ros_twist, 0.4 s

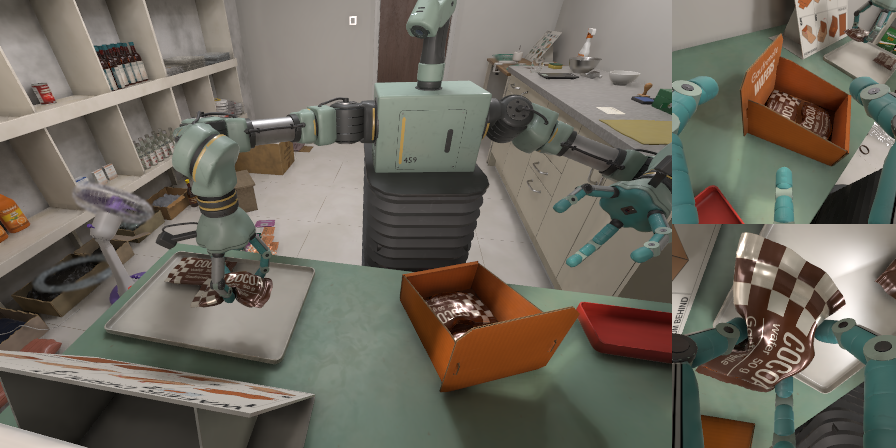R 497 -414 120, 6 0 -100, -100 8 -6, 59, tips 0 -40 147, 31 19 147, -32 18 147. L 487 186 205, 46 -82 -34, -55 -56 62, 119, tips 0 68 147, 59 -34 147, -58 -34 147. Base. Camera 910 -205 527, -82 -5 -56, -4 100 -3

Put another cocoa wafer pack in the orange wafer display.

right_twist: {linear: {x: 0.052, y: 0.230, z: 0.024}, angular: {x: 0.00, y: -0.08, z: 0.23}}
right_gripper: {position: 0.056}
right_thumb: {thumb_x: 0.000, thumb_y: 0.000, thumb_z: 0.000}
right_index: {index_x: 0.000, index_y: 0.000, index_z: 0.000}
right_middle: {middle_x: 0.000, middle_y: 0.000, middle_z: 0.000}
left_twist: {linear: {x: 0.000, y: 0.001, z: 0.000}, angular: {x: 0.00, y: 0.00, z: 0.00}}
left_gripper: {position: 0.119}
left_thumb: {thumb_x: 0.000, thumb_y: 0.000, thumb_z: 0.000}
left_index: {index_x: 0.000, index_y: 0.000, index_z: 0.000}
left_middle: {middle_x: 0.000, middle_y: 0.000, middle_z: 0.000}
cmd_vel: {linear: {x: 0.000, y: 0.000}, angular: {z: 0.000}}
